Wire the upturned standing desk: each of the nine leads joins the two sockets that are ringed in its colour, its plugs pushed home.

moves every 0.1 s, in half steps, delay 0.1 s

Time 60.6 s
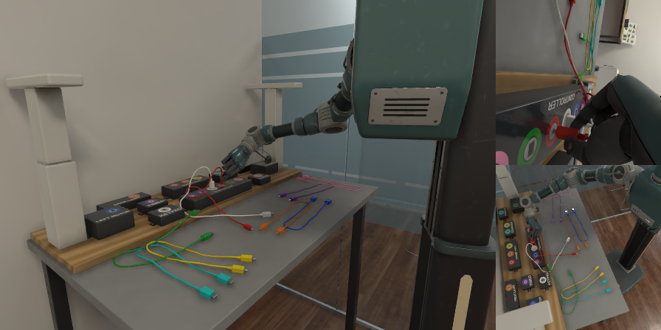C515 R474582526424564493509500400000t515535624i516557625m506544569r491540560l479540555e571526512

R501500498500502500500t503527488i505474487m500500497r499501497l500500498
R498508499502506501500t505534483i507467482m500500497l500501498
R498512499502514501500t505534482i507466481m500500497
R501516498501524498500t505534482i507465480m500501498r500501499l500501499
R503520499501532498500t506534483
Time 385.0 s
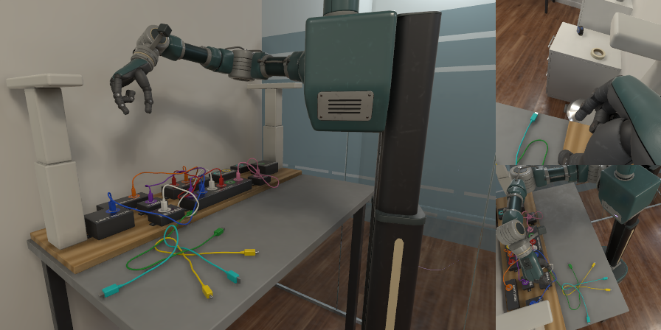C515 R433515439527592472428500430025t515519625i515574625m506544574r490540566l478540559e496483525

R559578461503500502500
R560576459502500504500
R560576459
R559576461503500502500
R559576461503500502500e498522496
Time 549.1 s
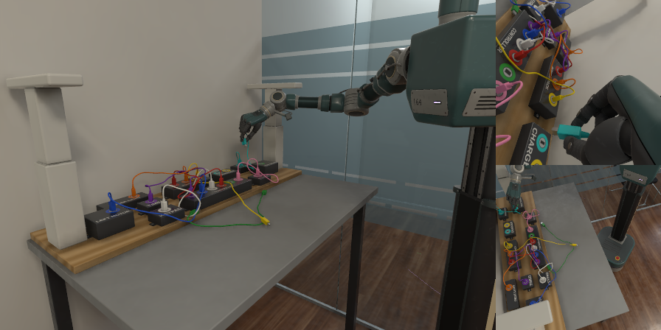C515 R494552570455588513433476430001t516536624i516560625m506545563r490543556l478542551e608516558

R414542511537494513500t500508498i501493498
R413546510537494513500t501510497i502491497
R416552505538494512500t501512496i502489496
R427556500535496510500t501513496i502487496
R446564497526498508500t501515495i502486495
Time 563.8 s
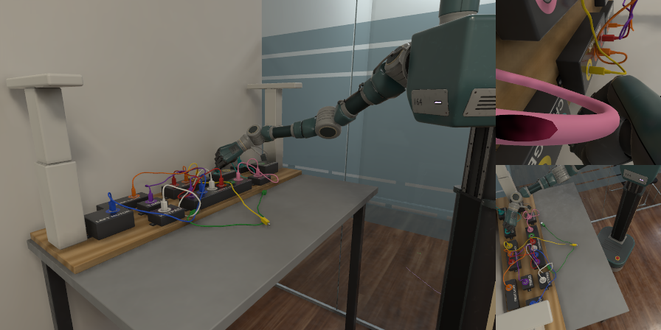C515 R464584576441569542440499420000t514538622i515563625m507543567r490542560l479540555e576533539

R493458495488502479500t501494501i500503501m499501504r500500502
R493460493489502480500t500499500i500500501r500500502l501500501
R497474493494502488500t500502500i500499500
R503490495
hold
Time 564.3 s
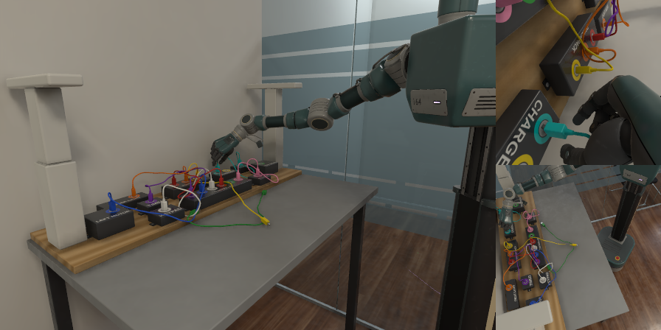C515 R463578576453580537439500421014t515526625i515567626m506543574r490540566l479539559e569525539

hold
hold
hold
hold
R505498493
hold
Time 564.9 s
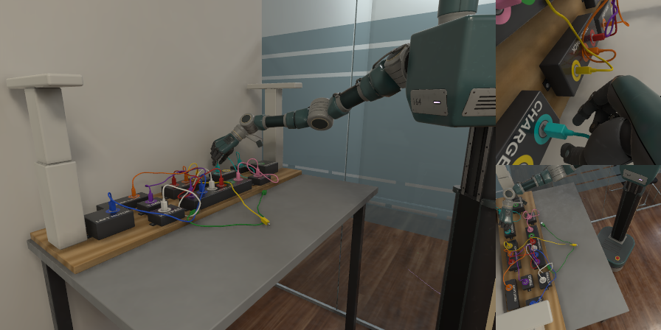C515 R463578576453581536439500421013t516527625i515566625m506543574r490540566l479539559e569525539

hold
hold
R504498498t499506500i500495500
R501498498
Rt500506500i500495500
Rt500506500i500494500
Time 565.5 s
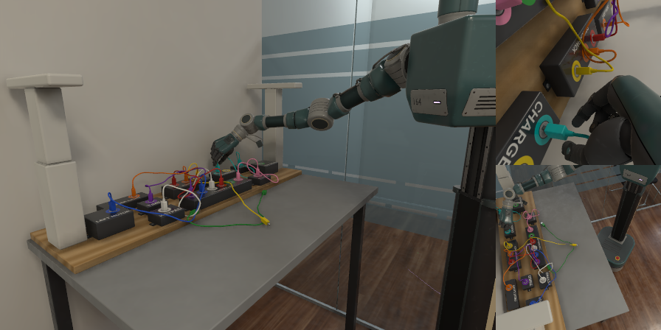C515 R463578576453581536439500421007t515531625i516563626m506543574r490540566l479539559e569525539

Rt500506500i500494500
Rt500506500i501494500
R505498496t500506500i501494500
R505502496t500503499i500496499
R504504498t501510497i502491497m500500499r500500499
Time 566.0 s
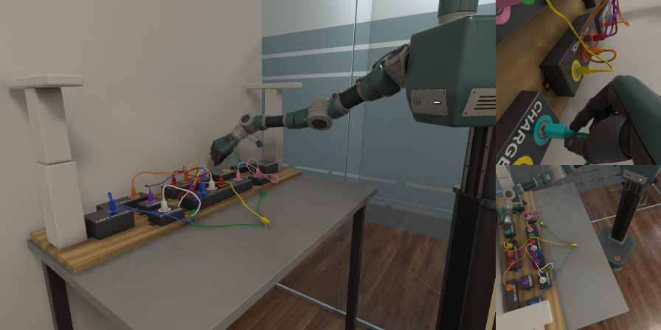C515 R463578576453581536439500421000t515538625i516556627m506543574r490540566l479539559e568525539

R506508499498500499500t502517494i503485494m501500497r500500497l500500498
Rt503522492i504480492
Rm500500497r500500497l501500497
Rt503520492m500500497r500500497
Rm500500497r500500497l501500498
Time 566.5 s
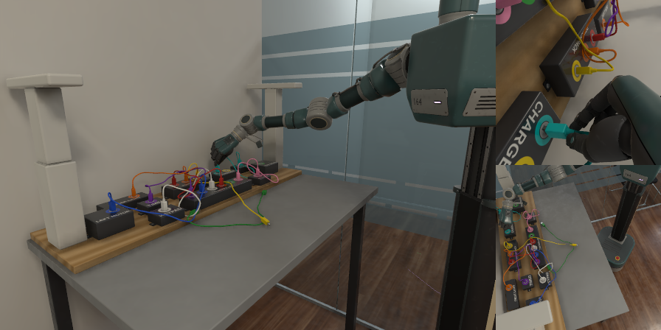C515 R463578576453581536439500421000t514541625i516556626m507543571r490540563l479539557e567525538

Rt503522491i504477490m500500497r500500497l500500498
R508508498t504526488i506472487m500500497r500500497l500500498
R510510500m500500497l500500498
R513514502t504526488m500500497r500501498l500501498
R513516502i505476488m500500497
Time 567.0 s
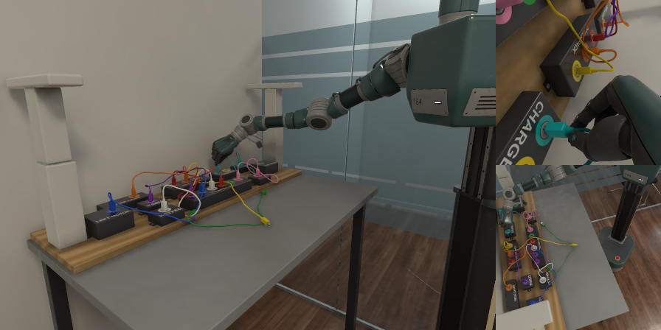C515 R463579576453581536439499421000t513545623i517552625m506544566r490540559l479539553e567525538

R513516502m500501498r499501498l500501499
Rl500501499
Rm500501499r500501499
Rl500501499
Rt508522490
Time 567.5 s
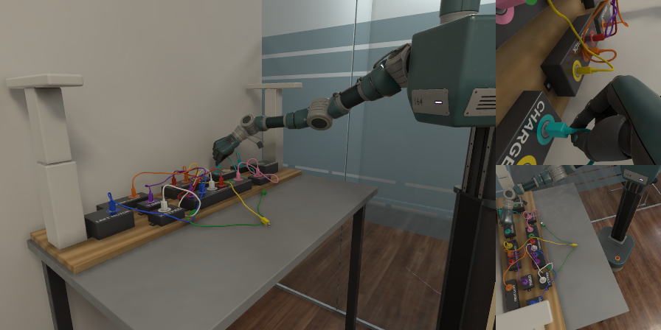C515 R463579576452580536439499421000t510546623i517552625m506545563r490541557l478541552e568525538

R508512498t507513495i503485493m500500502r500500501l500500501
R507506497t505495500i500501498m500499505r500499504l501499503
R505500496t504483501i498513500m500497509r500499508l501497506
R505496496t504481501i498515500m500498508r500499505l501498506
R503490495i498515501m500500505
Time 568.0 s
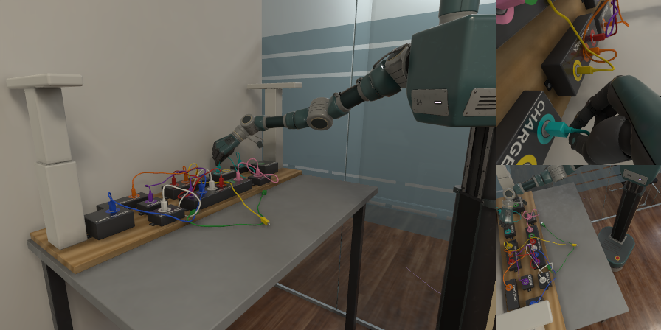C515 R464579576453581536439499421000t513540623i517555624m507543568r490541561l479540554e568525539

R503490495m500501504r500500502l500500502
R508490491t500498500i499501500l500500502
R514492488502500501500t499500500i500498500m500501501r500500502
R517496485t499501500
R516498487e522502513
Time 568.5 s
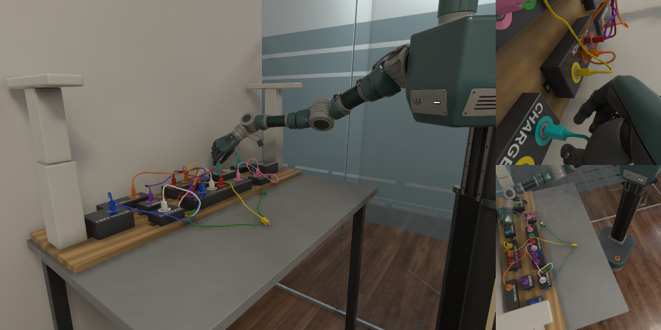C515 R464577575454581536439500421015t515526624i515568625m507543575r490540565l479539560e571526541

R511498491e511498508
hold
R503498495
hold
Rt500501500i500498500
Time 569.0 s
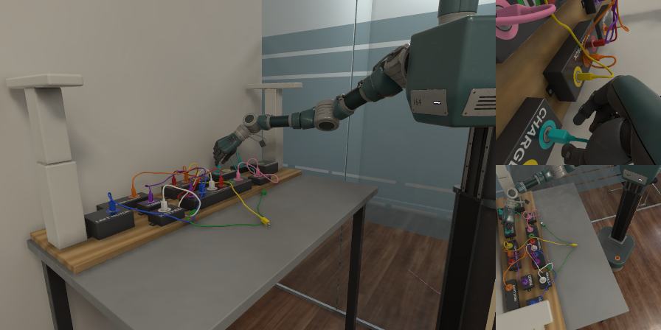C515 R466578573453581536439500421014t515527624i515567625m507544574r490540566l479539560e575527543

Rt500503500i500496500
hold
Rt500503500i500496500
Rt500503500i500496500
Rt500503500i500496500
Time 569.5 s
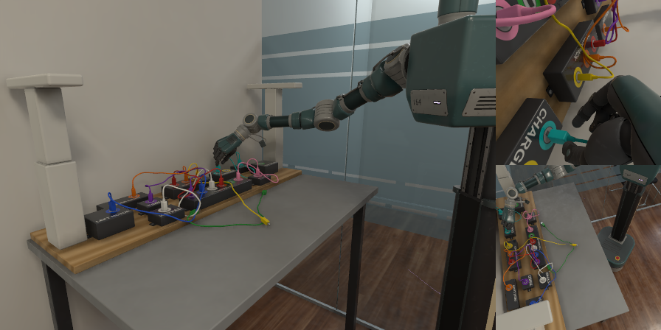C515 R466578573453581536439500421009t515530624i515563625m507544575r490540566l479539560e575527543

Rt500503500i500496500
Rt500503500i500496500
Rt500503500i501496500
Rt500503500i501495500
Rt500503500i501496500
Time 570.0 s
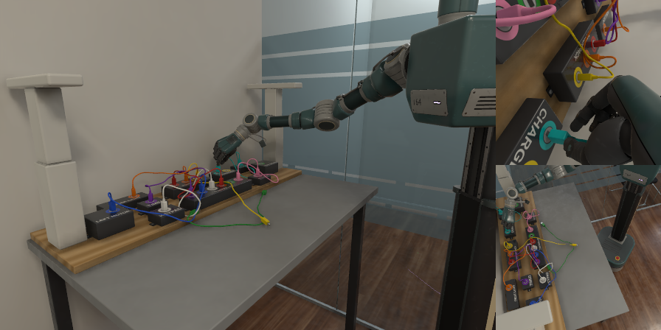C515 R466578573453581536439500421001t515534624i516557625m507544575r490540566l479539560e575527543

Rt500503500i500495500
Rt500503501
Rt500503500
Rt500505500
Rt500503499i501496499
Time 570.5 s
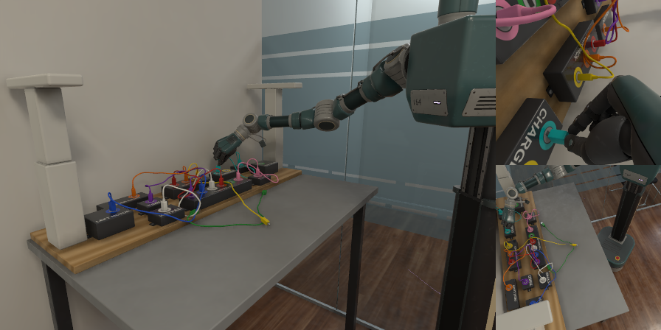C515 R466578573453581536439500421000t515538625i517552626m507544575r490540566l479539560e575527543

Rt500507497i501491497m500500498r500500499l500500498
Rt500505498i501494498m500500497r500500497l500500497
Rm500500497
R500498500m500500497r500500497l500501498
R497500501t500504499i500499500r499501499
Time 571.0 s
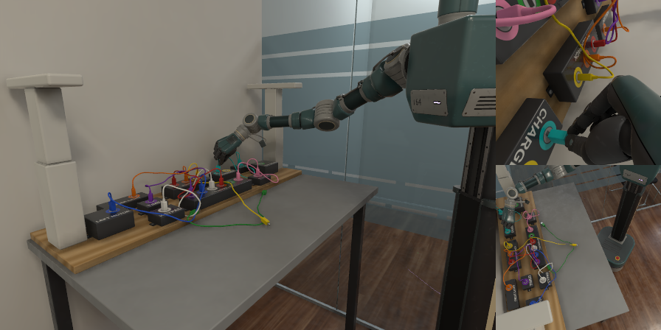C515 R466578573453581536439500421000t515539624i517549625m507544571r491540563l479539557e575527543

R493502500
R494502501m500499501r500500501l500500501
R499502502t501507498i502494498
R503504499t501509497i502491497m500500498r500500498l501500498
R506506499t501509498m500500497
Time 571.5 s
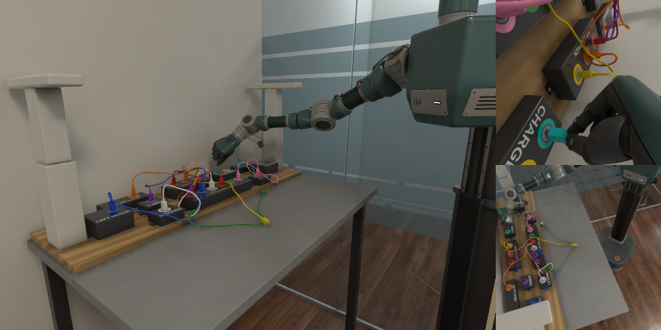C515 R464578574453581536439500421000t515540624i518549625m507543571r490541563l478540557e572526541

R506506499t501510497i501490496m500500497r500500497
Rt502512496i501489495m500500497r500501497l500501498
Rt501513496i501487495m500500497l500501498
Rt502514495i502486494m500500497r500501498l500501498
Rt503515494i503484493m500501498r500501498l500501498
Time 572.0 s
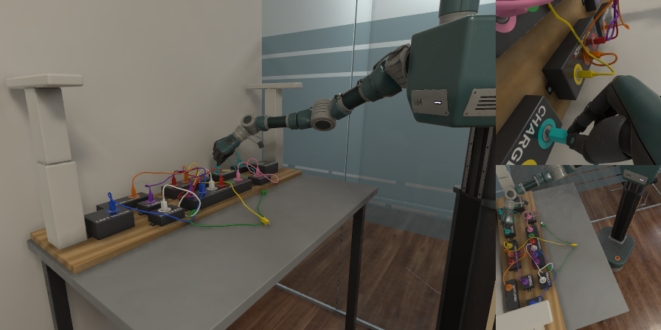C515 R464579574453581536439500421000t514541624i517550625m507544566r490541558l479541553e571526541

R506506499t503516494m500501498
R506508499i503483493
R508512498m500501499r499501499
R511514498
R513516499t503518494i503483493
R508514498
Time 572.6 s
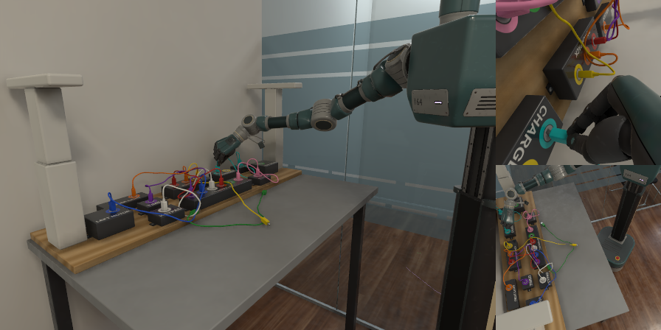C515 R465579574453580536439500421000t513540624i518548625m507545563r490543556l478542551e572527541

hold
hold
R505506496t506515494i503487494m500500501r500500501
R505502496t505504498i500499499m500499505r501498503l500499501
R504498498t505491500i499513501m500499506r501497506l501499504
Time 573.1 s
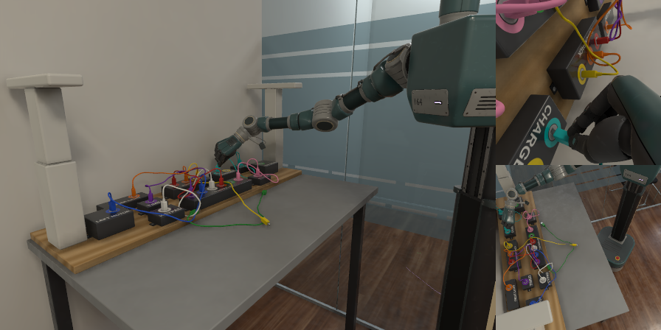C515 R466580575453580536439500421000t511541624i517549625m507545563r490543557l478542551e573527541

R504494498t504486500i498517500m500498508r500499505l501498505
R504488498t504485501m499499507r500500503
R504482498t501490500m500499504r500500502
R496486499t500497500m500500502r500500502l500500502
R490494500t500501500r500500502
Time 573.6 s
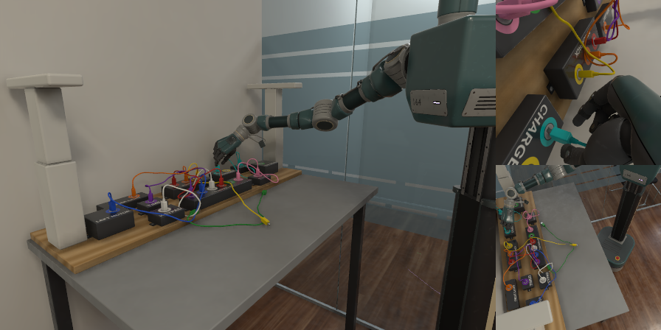C515 R466578575453581536439500421014t515525624i515566625m506543574r490540563l479540556e574527542

R491498499r500500502l500500502
Rr500500502
hold
Rl500499501
hold
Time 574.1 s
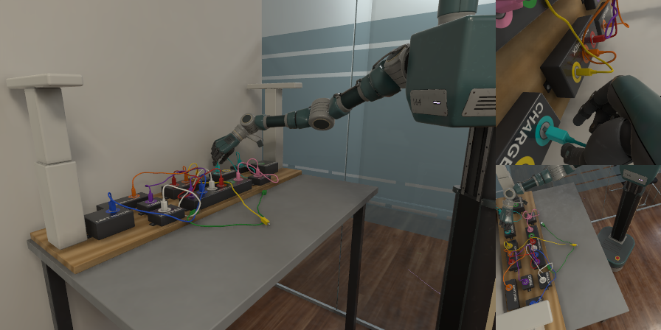C515 R464578575453581536439500421013t515527624i515567625m507543574r490541566l479540559e570526540

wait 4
R501498503t499505500i500496500
R497498508
R497498505i500496500
R500498500t500504500i500496500
Rt500504500i500496500
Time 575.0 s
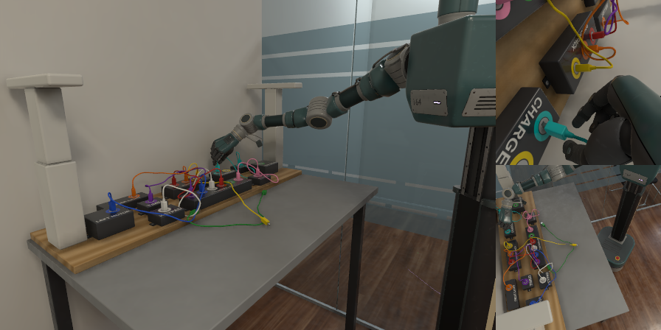C515 R463578577453581536439500421007t515531624i515563625m507543574r490541566l478539560e567524539

Rt500504500i500496500
Rt500504500i500496500
Rt500504500i500496500
Rt500505500i500495500
Rt500501500i500495500
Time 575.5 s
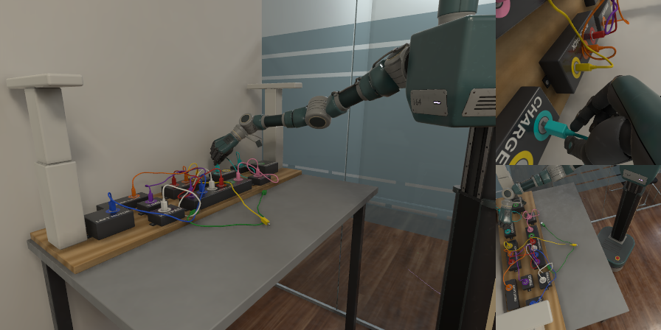C515 R463578577453581536439500421000t515537624i516557625m507543574r490541566l478539560e567524539

Rt501504499i501496499
Rt501510497i501491497m500500498r500500498l501501498
Rt501515495i502487495m500500497r500500497
R506498495m500500497l501501497
R507500493m500500497r500500497
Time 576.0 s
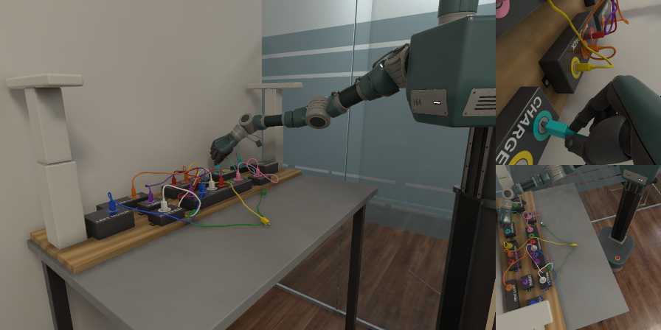C515 R463578577453581536439500421000t515538625i516555626m507543572r490541564l479539558e567524539

R507502493500494500500m500500497r500500497l500500498
R508502491500490500500m500500497r500500497l500500498
R508504491500498500500t502513496m500500497r500500497l500500498
R509504494501506498500
R508506496501502498500m500500497r500501497l500501498
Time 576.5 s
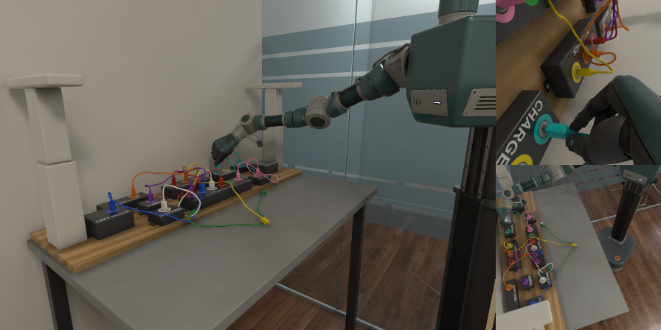C515 R463578576452581535441500419000t514539624i516555626m507543568r490541560l479540554e567524539

R508506496500494500500
hold
R505508496500500500500m500501498r499501499l500501498
R505506496501504498500
hold
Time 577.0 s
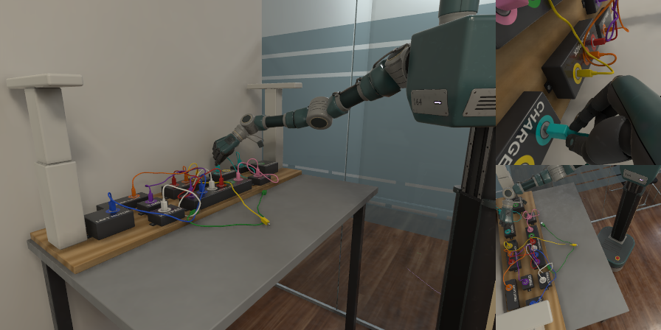C515 R464578576451580534442499419000t514539624i516555626m507544565r490542557l479541552e568525539

hold
hold
R506510499t503515495i503485494m500501499r500501499
R504512501i503484494
R504514501
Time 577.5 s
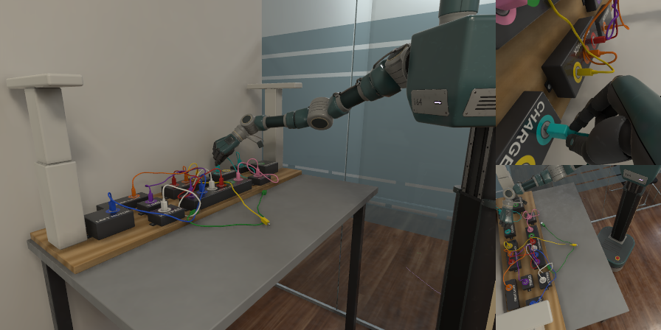C515 R464578576452580535441500420000t514540624i516556626m507545563r490543556l478542551e568525539

R507516500
hold
R507516500
R507516500
hold
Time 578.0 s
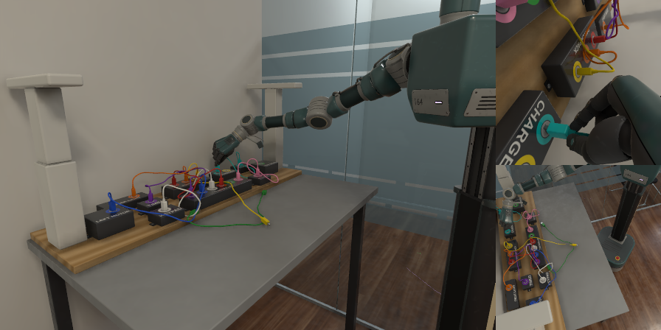C515 R463579576451580535441499420000t513540624i516556626m507545563r490543556l478542551e567525538

hold
R512516501t503515494i503483493
R514518500
R514518500t503516494i503482493
R512520501
